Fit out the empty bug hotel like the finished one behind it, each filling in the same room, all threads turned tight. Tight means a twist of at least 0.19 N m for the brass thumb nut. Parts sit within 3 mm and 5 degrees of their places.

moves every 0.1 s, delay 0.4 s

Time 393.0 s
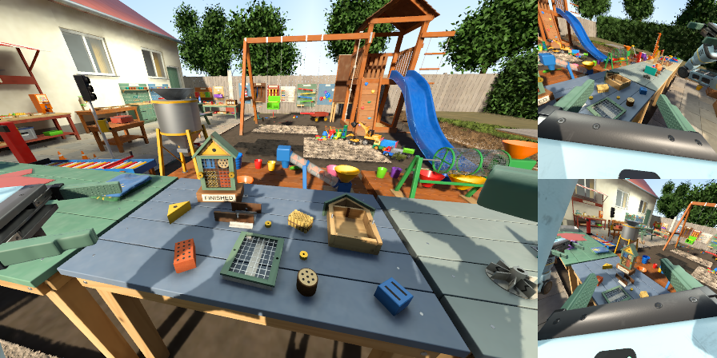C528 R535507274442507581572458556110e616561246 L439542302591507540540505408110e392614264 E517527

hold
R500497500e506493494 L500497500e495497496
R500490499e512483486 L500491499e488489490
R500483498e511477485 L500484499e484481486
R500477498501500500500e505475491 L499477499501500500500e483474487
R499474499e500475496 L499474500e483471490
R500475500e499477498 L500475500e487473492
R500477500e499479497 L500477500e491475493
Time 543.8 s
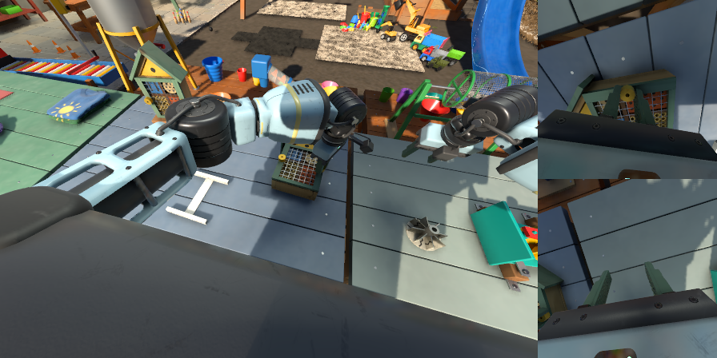C557 R608603334512594532595498469059e627554244 L541616336500600500432500426023e470554307 E515556

L500499500500556499500
L500499500500556499500
L500499500500556499500
L500499500500544499500
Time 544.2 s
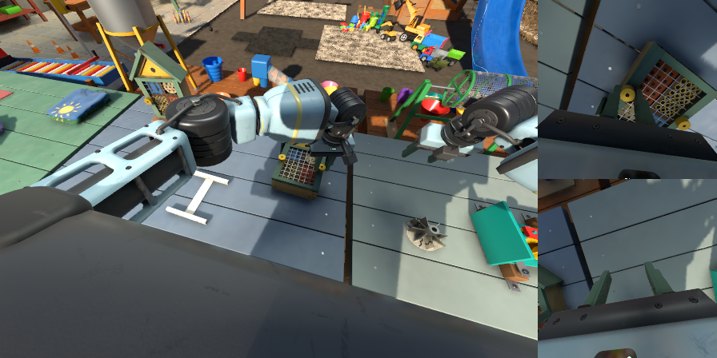C557 R608603334512594532595498469059e627554244 L541616336500600500400500499023e470554307 E515556

L500499500500522499500
hold
hold
hold
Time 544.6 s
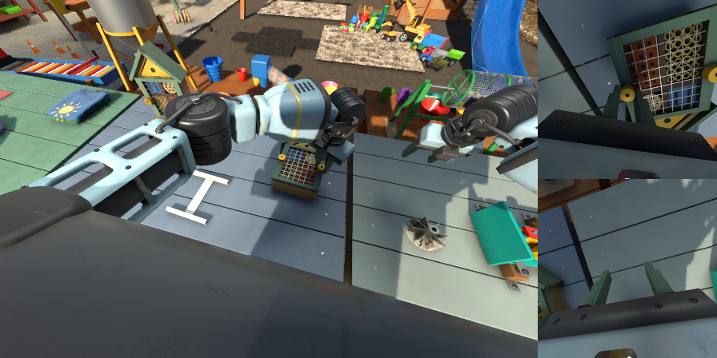C557 R608603334512594532595499469059e627554244 L541617336500600500438500578023e470553307 E515556

hold
hold
L500498500
hold
hold
L500498500500500500511
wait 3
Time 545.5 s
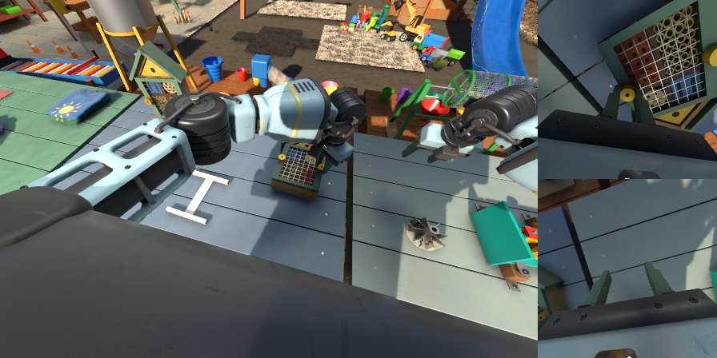C557 R608603334512594532595499469059e627554244 L541617336501600500447500585023e470553308 E515556

L500501500500488500500
L500501500500466500500
L500500500500451500500
L500500500500446500500
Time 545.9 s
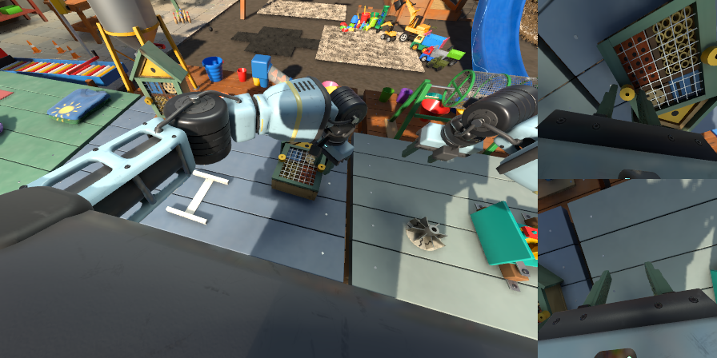C557 R608603335512594532595498469059e627554244 L542616336501600500447500585034e470553308 E515556

L500500500499446500500
L500500500499446500500
L500500500500445500500
L500500499500445500500
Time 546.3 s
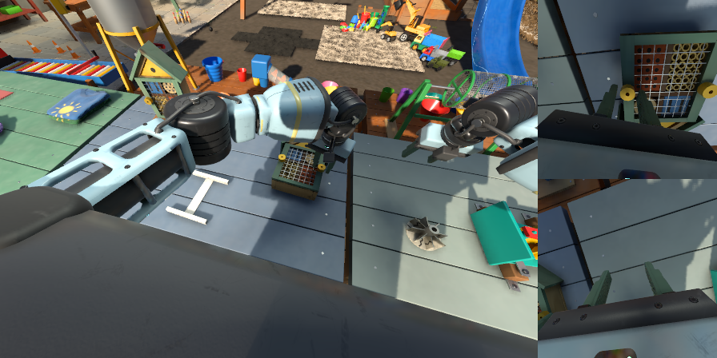C557 R608603334512594532595498469059e627554244 L542616336501600500412501547034e470553308 E515556

L499500499500446500500
L499500500499446500500
L500500500499445500500
L500500500499446501500
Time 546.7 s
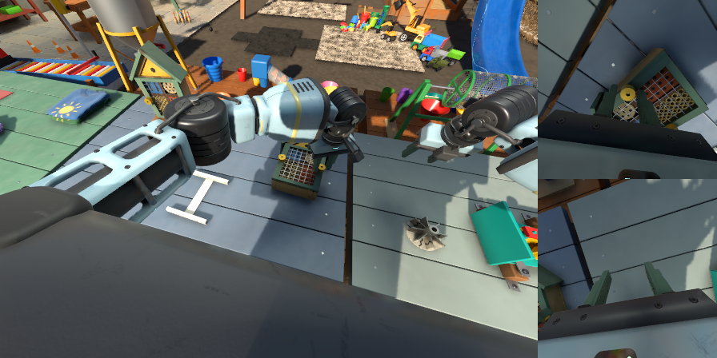C557 R608603334512594532595498469059e627554244 L542616336501600500405501468034e470553308 E515556

L500500500500446501500
L500500500500445500500
L500500500500446500500
L500500500500446500500e500505500
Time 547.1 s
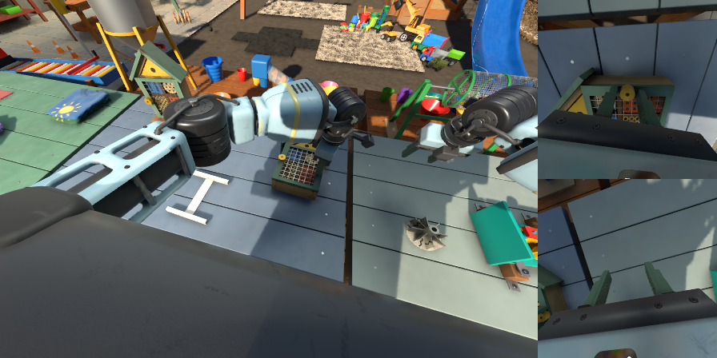C557 R608603334512594532595498469059e627554244 L541616336501600500457500410034e469554308 E515556

L501500500500445500500
L500501500499445500500
L500500500499446500500
L500500500500445501500
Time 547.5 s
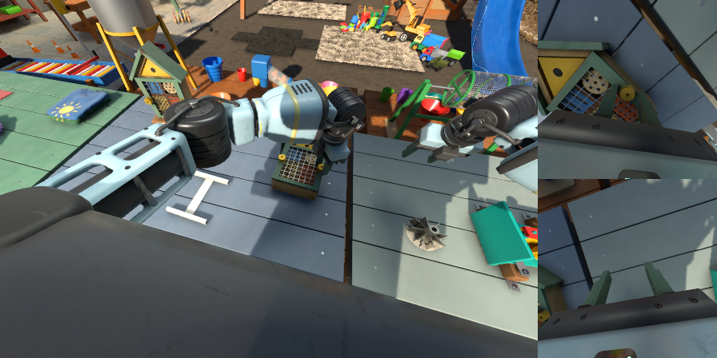C557 R608603334512594532595498469059e627554244 L541616336501600500535500406034e469555307 E515556

L500499500500445501500
L500500500500446500500
L500500500500446500500
L500500500499446500500
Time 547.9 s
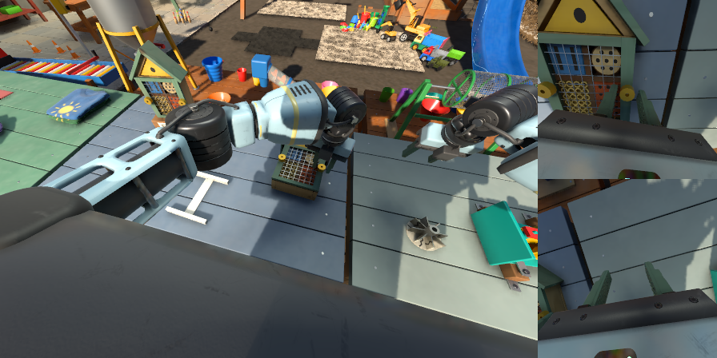C557 R608603334512594532595498469059e627554244 L541616336501600500592499460034e469557307 E515556

L500500500499445500500
L500501500499445501500
L500500500500457501500
L500500500500479500500
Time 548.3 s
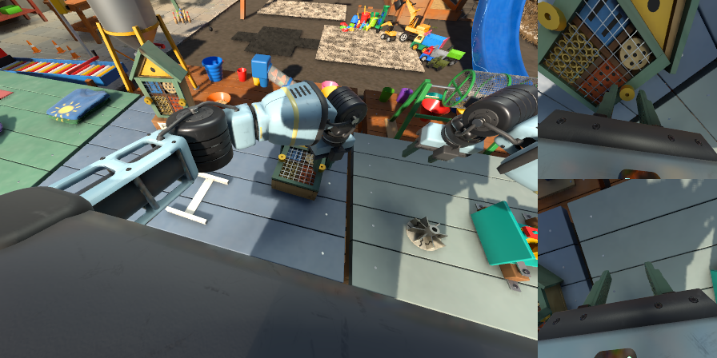C557 R608603334512594532595498469059e627554244 L541616336501600500592499539034e469558307 E515556

hold
L500500500
hold
hold
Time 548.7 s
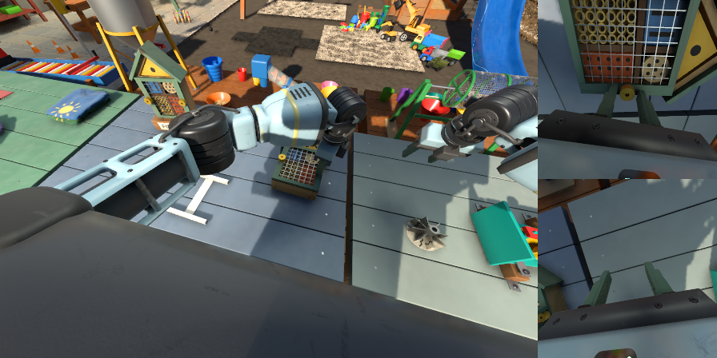C557 R608603334512594532595499469059e627554244 L541616336501600500547500588034e470559306 E515556

hold
hold
L501501500
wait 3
L499500500
L499500500501500501466
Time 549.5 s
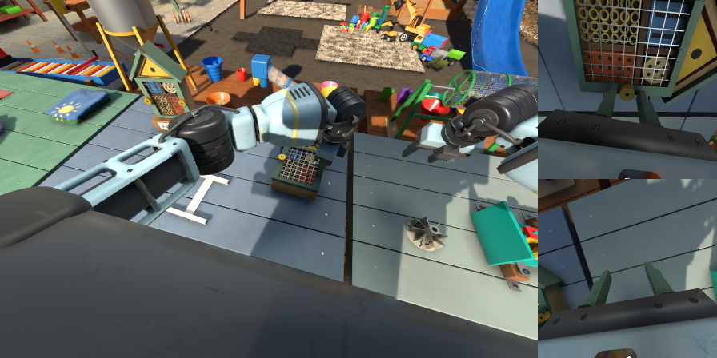C557 R608603334512594532595498469059e627554244 L542616336501600500546500589034e470559306 E515556

L499500500
hold
hold
L500500500500504500500
L500500500500522500500
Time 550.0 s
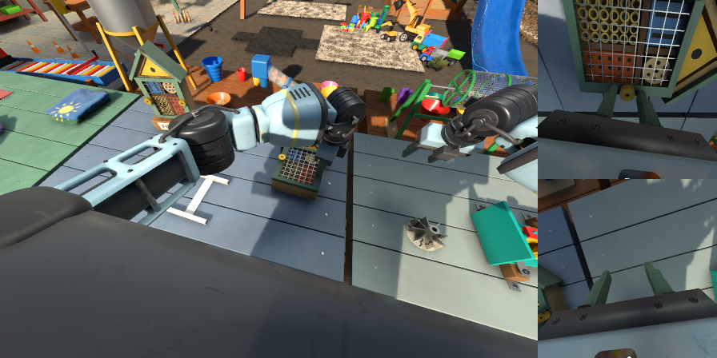C557 R608603334512594532595498469059e627554244 L541616336500600500546500589028e470559306 E515556

L500500500500542500500
L500500500500552500500
L500500500500554500500
L500500500500555500500
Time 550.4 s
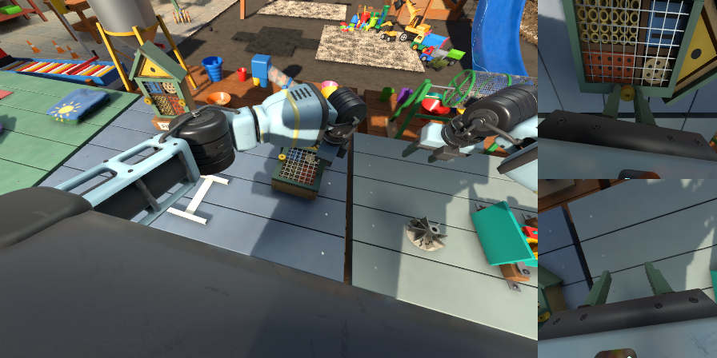C557 R608603334512594532595498469059e627554244 L541616336500600500548500588023e470559306 E515556

L500500500500555500500
L500500500500555500500
L500500500500554500500
L500500500500555500500
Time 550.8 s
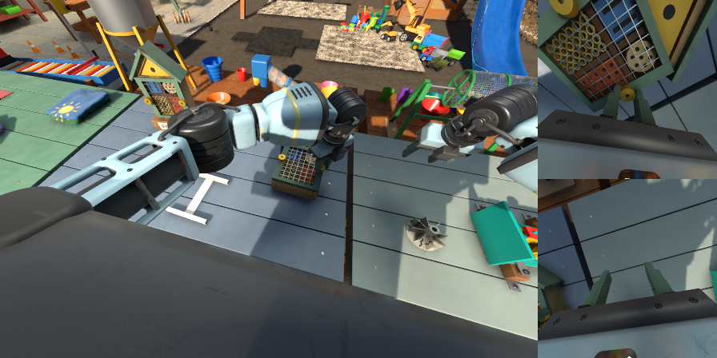C557 R608603334512594532595498469059e627554244 L541616336500600501593500537023e470558307 E515556

L500500500500555500500
L500500500500555500500
L500500500500554500500
L499499500500555500500
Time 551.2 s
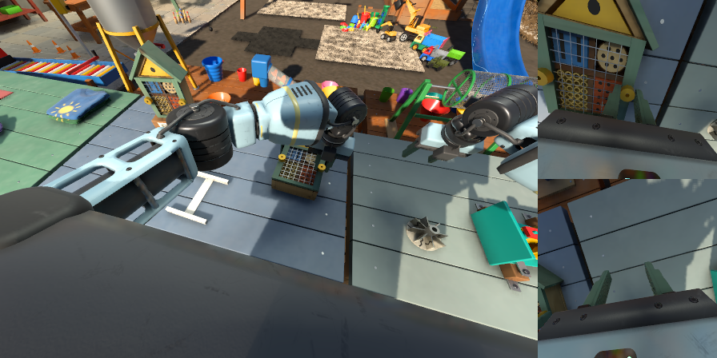C557 R608603334512594532595498469059e627554244 L541616336500600501594500467023e470556307 E515556

L499499500500554500500
L500499500500554501500
L500499500500555500500
L500499500500555500500
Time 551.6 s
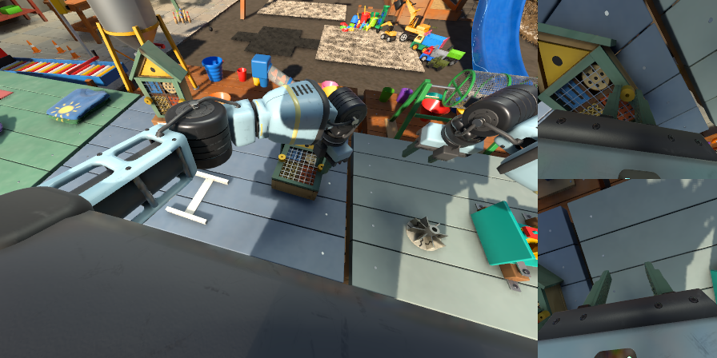C557 R608603334512594532595498469059e627554244 L541616336500600500532500405023e470555307 E515556

L500499500500554500500
L500499500500554500500
L499499500500555500500
L500499500500555500500
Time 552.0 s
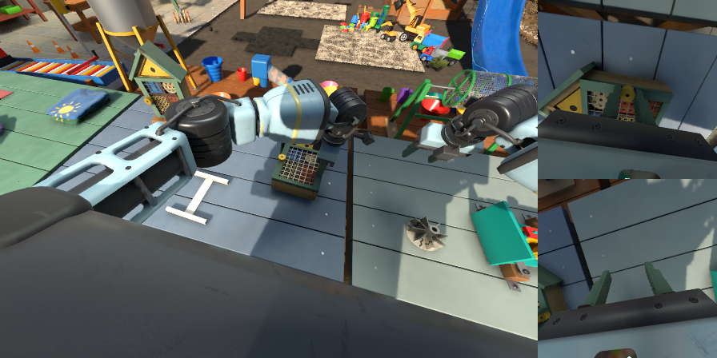C557 R608603334512594532595498469059e627554244 L541616336500600500454500411023e470554307 E515556

L500499500500554500500
L500499500500554500500
L500499500500555500500
L500499500500555500500
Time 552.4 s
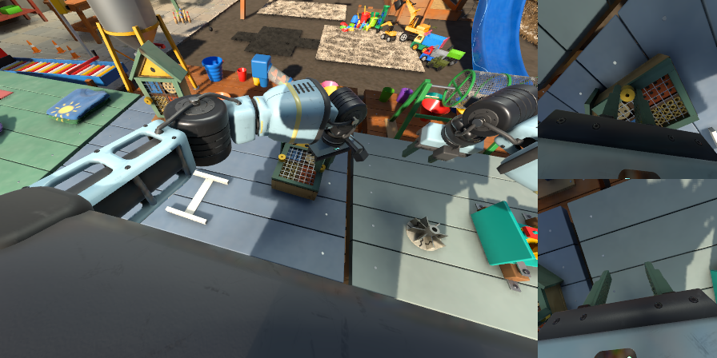C557 R608603334512594532595499469059e627554244 L541616336500600500404500472023e470553307 E515556

L500499500500551500500
L500499500500532500500
L500499500500512500500
hold
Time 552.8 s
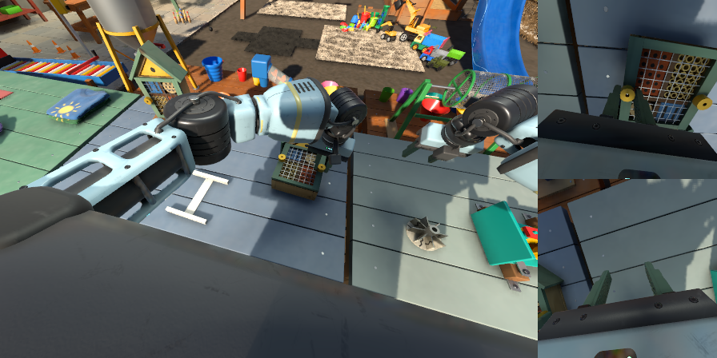C557 R608603334512594532595498469059e627554244 L541616336500600500413500550023e470553308 E515556

hold
hold
hold
hold
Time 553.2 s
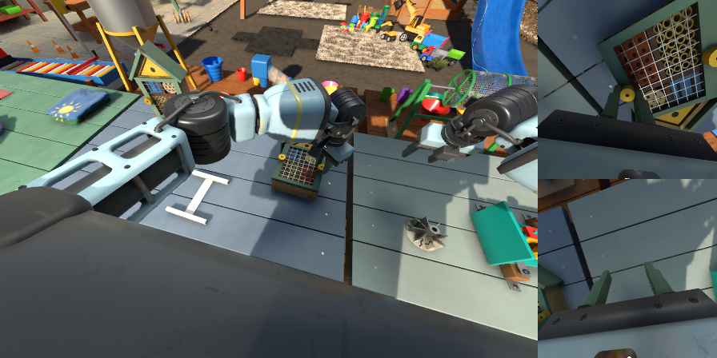C557 R608603334512594532595498469059e627554244 L541616336500600500447500585023e470552308 E515556

L500498500
hold
hold
L500498500500500500511
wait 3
L499501500500488500500
L499501500500467500500
L500500500500451500500
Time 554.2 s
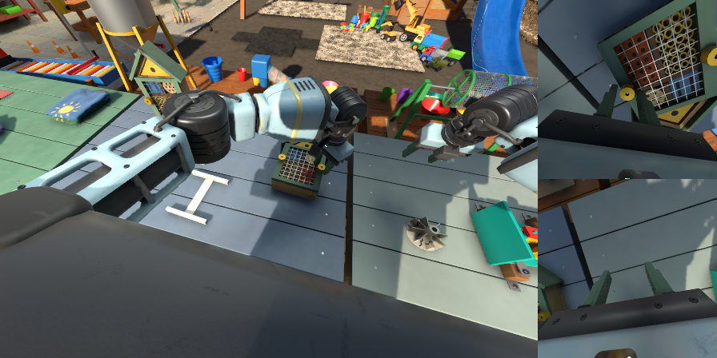C557 R608603334512594532595498469059e627554244 L541616336500600501447500585034e470552308 E515556

L500500500500446500500
L500500500500446500500
L500500500500446500500
L500500500500445500500
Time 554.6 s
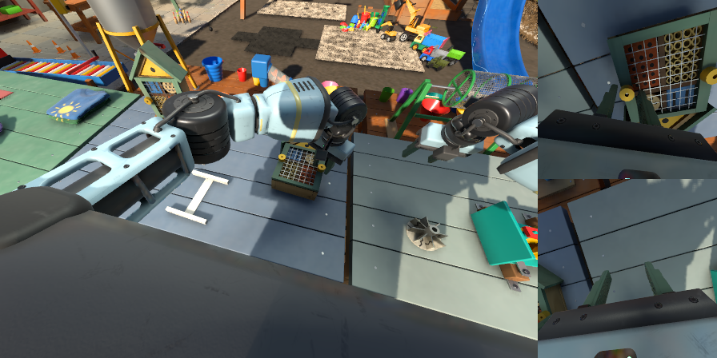C557 R608603334512594532595498469059e627554244 L541616336500600501423500564034e470552308 E515556

L500500500500445500500
L500500500500446500500
L500500500500446500500
L500500500500446500500
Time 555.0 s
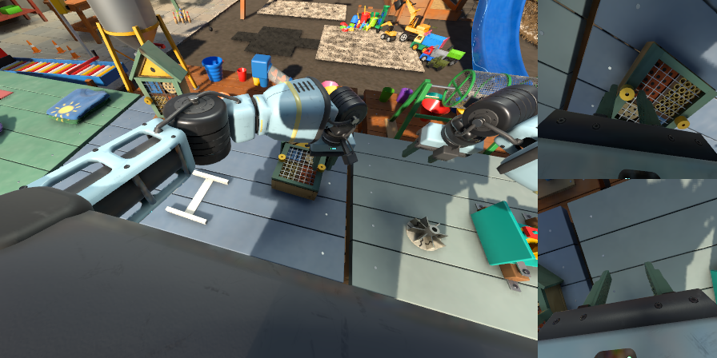C557 R608603334512594532595498469059e627554244 L541616336500600500401500489034e470553308 E515556

L500500500500445500500
L500500500500445500500
L500501500501445500500
L500500500501445500500
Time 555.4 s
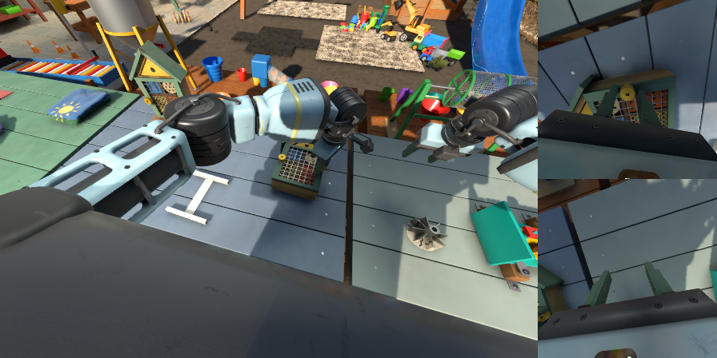C557 R608603334512594532595498469059e627554244 L541616336500600500439500421034e470553308 E515556

L500500500500446500500
L500500500500446500500e500507498
L500500500500445500500
L500500499500446500500
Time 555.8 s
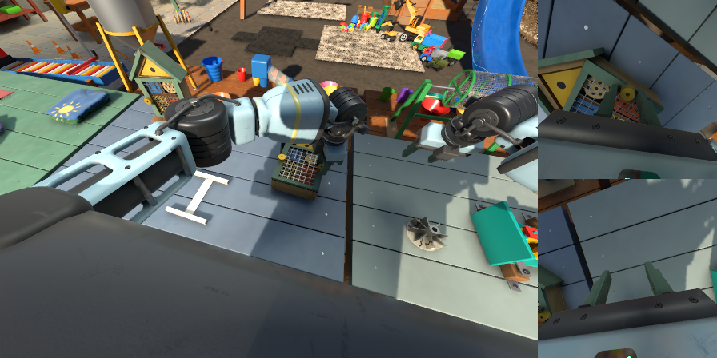C557 R608603334512594532595498469059e627554244 L541616336500600501505501400034e470554307 E515556

L500500500500446500500
L500500500500446500500
L500500500500445500500
L500500500500445500500
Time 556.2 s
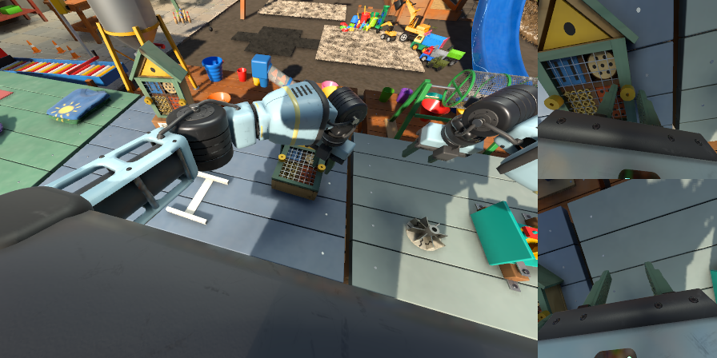C557 R608603334512594532595499469059e627554244 L541616336500600500582500443034e470557307 E515556

L500500500500446500500
L500500500501446500500
L501500500501446500500
L500500500500457500500
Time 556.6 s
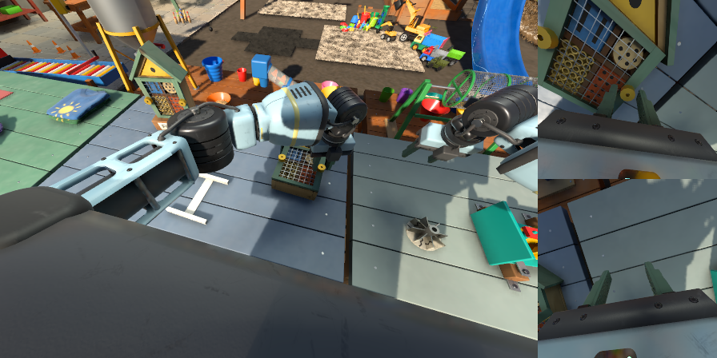C557 R608603334512594532595498469059e627554244 L541616336500600500598500520034e470558307 E515556

L500500500499478500500
hold
L500500499500500500500
hold
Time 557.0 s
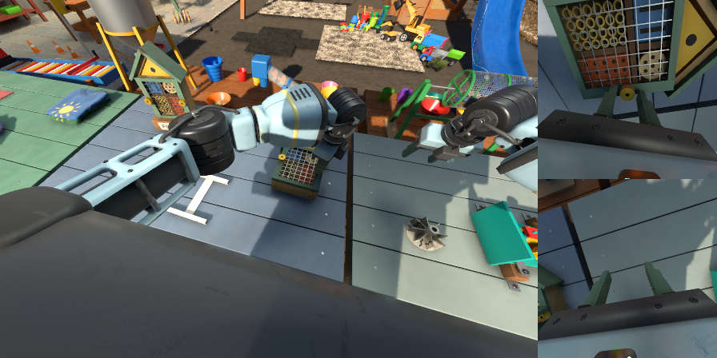C557 R608603334512594532595498469059e627554244 L541616336500600501563499578034e470559306 E515556

hold
L500500501500500500466
hold
hold
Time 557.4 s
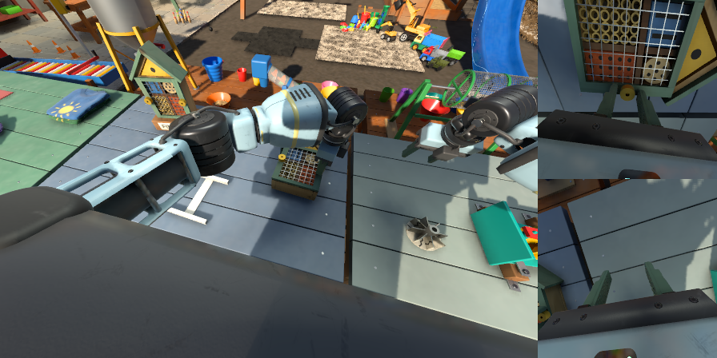C557 R608603334512594532595498469059e627554244 L541616335500600500546500589034e470560306 E515556

hold
L500500500500512500500
L500500500500532500500
L500500500500547500500
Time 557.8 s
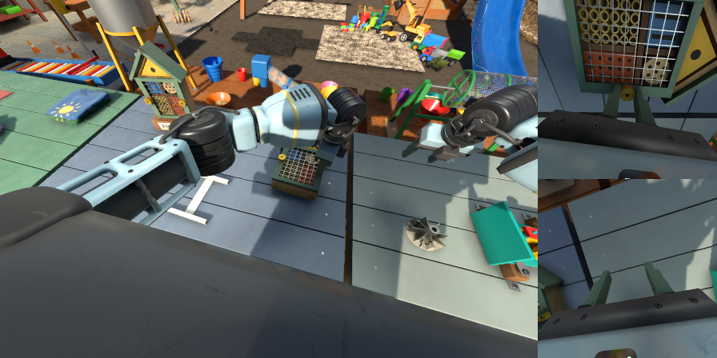C557 R608603334512594532595498469059e627554244 L541616336500600500546500589023e470560306 E515556

L500500500500552500500
L500500499500552500500
L500500499500552500500
L500500499500552500500
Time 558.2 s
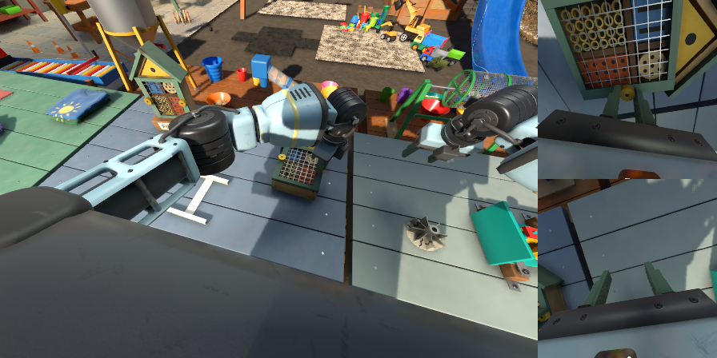C557 R608603334512594532595498469059e627554244 L541616336500600500564500577023e470559306 E515556

L500500499500552500500
L500500499500552500500
L499500499500552500500
L499500499500552500500
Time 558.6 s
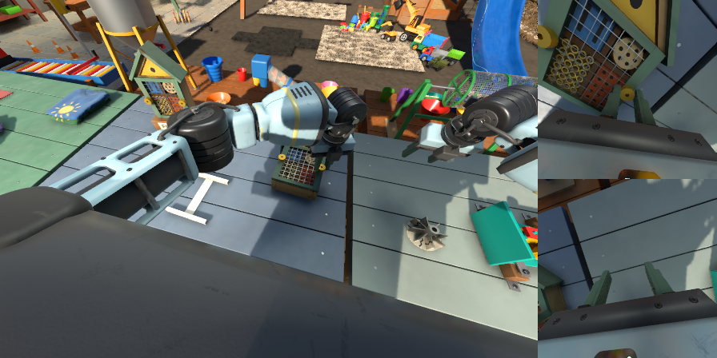C557 R608603334512594532595498469059e627554244 L541616336500600501600500501023e470558307 E515556

L499500500500552500500
L499500500500552501500
L499500500500552501500
L499500500500547500500
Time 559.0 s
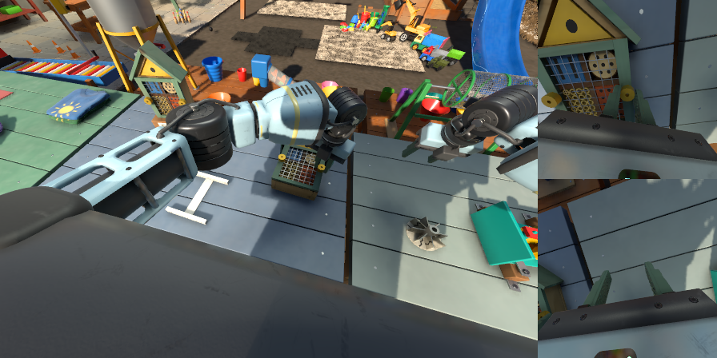C557 R608603334512594532595499469059e627554244 L541616336500600501573500431023e469556307 E515556

L499500500500537500500
L499500500500529500500
L499500500500527500500
L499500500500527501500
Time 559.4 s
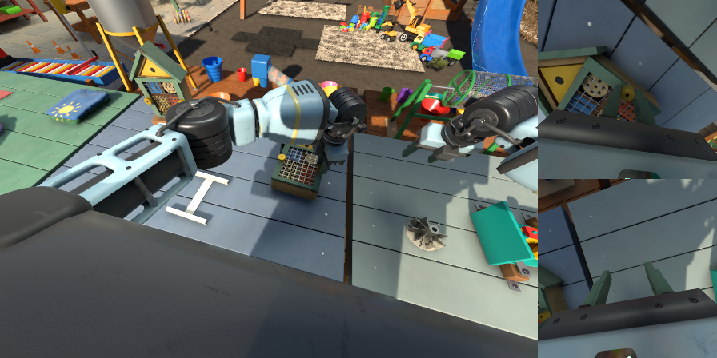C557 R608603334512594532595499469059e627554244 L541616336500600500514500401023e470555307 E515556

L499500500500527501500
L500500500500521500500
L501500500500511500500
hold
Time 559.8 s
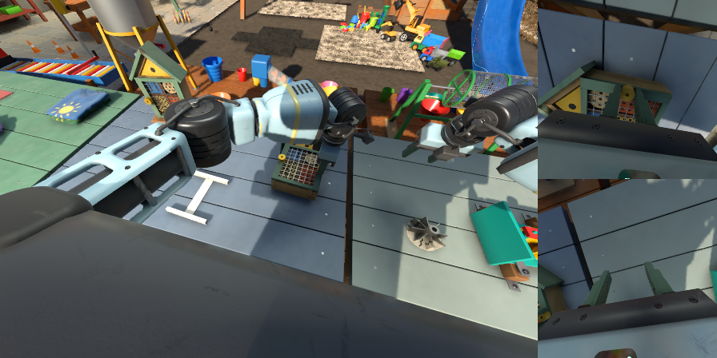C557 R608603334512594532595499469059e627554244 L541616336501600500466501406023e469555308 E515556

hold
hold
hold
hold
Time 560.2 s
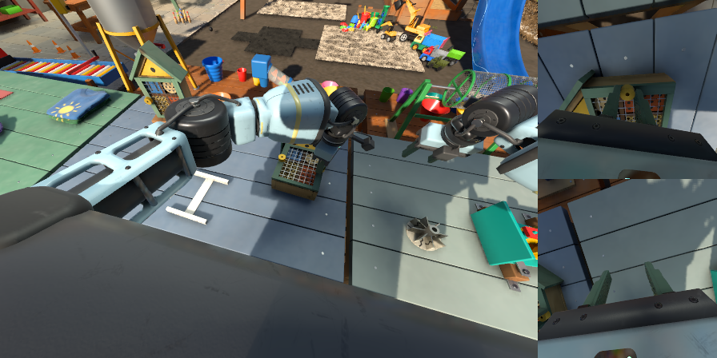C557 R608603334512594532595498469059e627554244 L541616336500600501441500419024e470554307 E515556

hold
hold
L501501500500500499511
hold
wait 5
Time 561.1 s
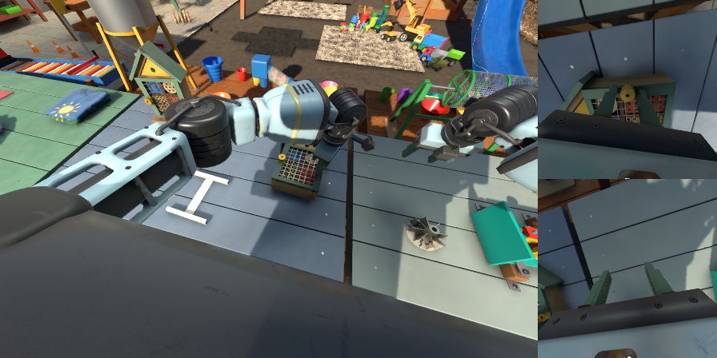C557 R608603334512594532595499469059e627554244 L542616336500600501441501419035e470554307 E515556

L499488500
L497476501
L488468505502500500500
L475468508504500499500
L460476514507500497500
L448486517509500496500
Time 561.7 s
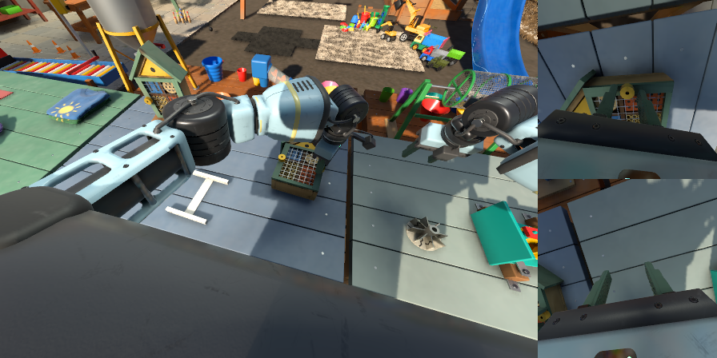C557 R608603334512594532595499469059e627554244 L541613336501600501441501419035e469554308 E515556

L444492518509500496500
L444491518509500496500
L445491518509500497500
L446491518509500497500
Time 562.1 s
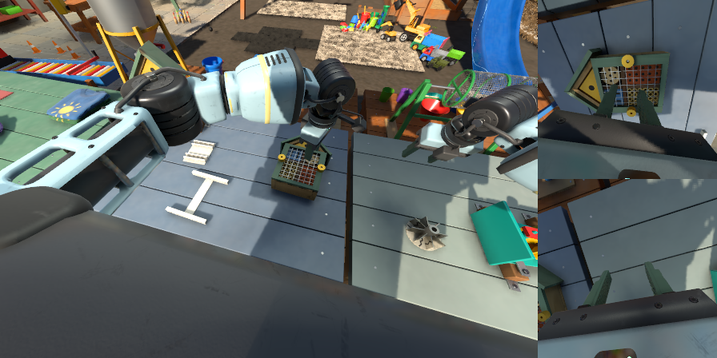C557 R608603334512594532595499469059e627554244 L528601340503600509441509420035e456547313 E515556

L452492516508500497500
L461493513506500497500
L473496509504500498500
L483498506503500499500
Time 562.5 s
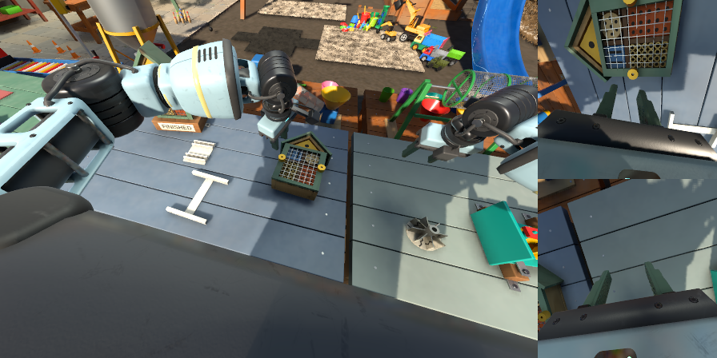C557 R608603334512594532595499469059e627554244 L504597348509597523442524422035e428545316 E515556

L492499503
hold
L500500500
hold
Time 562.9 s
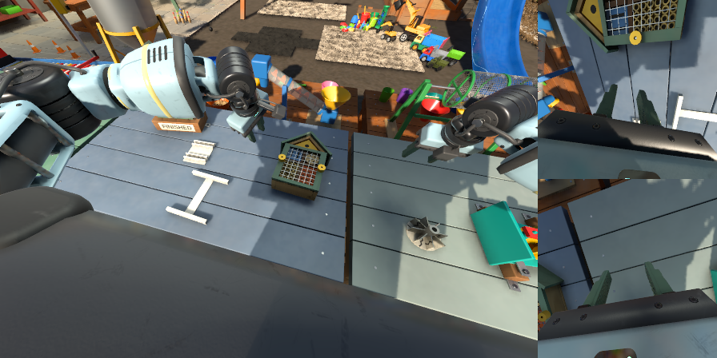C557 R608603334512594532595499469059e627554244 L489595353513594531443533425035e410545312 E515556

hold
hold
hold
hold
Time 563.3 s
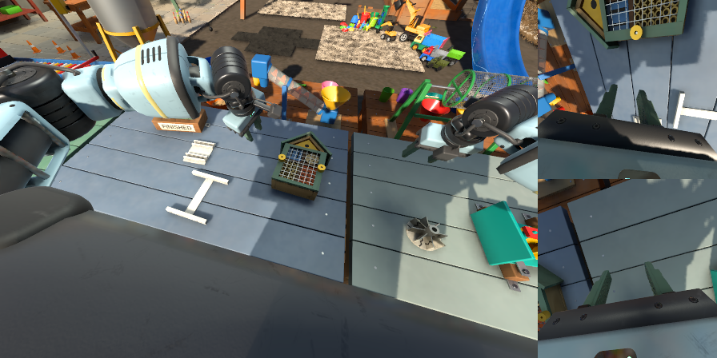C557 R608603334512594532595499469059e627554244 L488595353513594532443534425035e407545311 E515556

hold
hold
hold
hold
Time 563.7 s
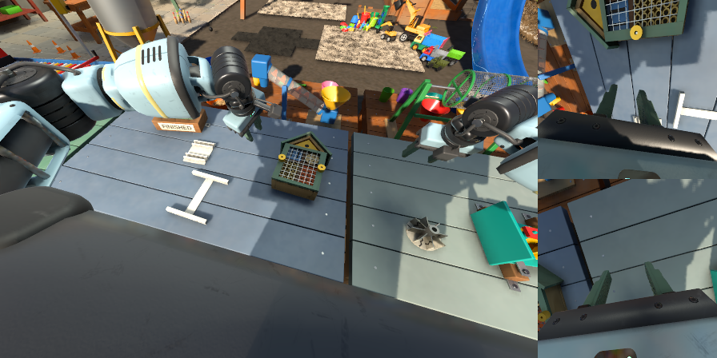C557 R608603334512594532595498469059e627554244 L488595353513594532443534425035e407545311 E515556

hold
hold
hold
hold
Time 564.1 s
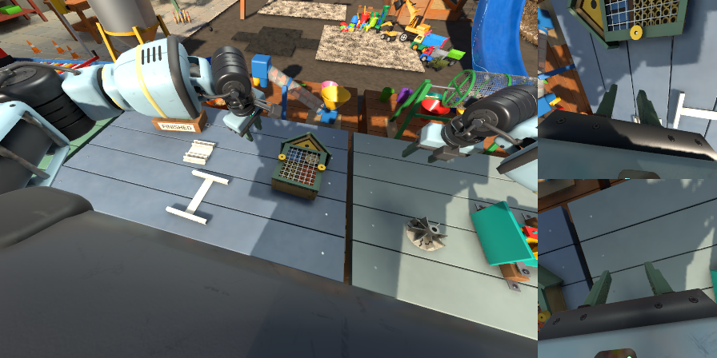C557 R608603334512594532595498469059e627554244 L488595353513594532443534425035e407545311 E515556

done
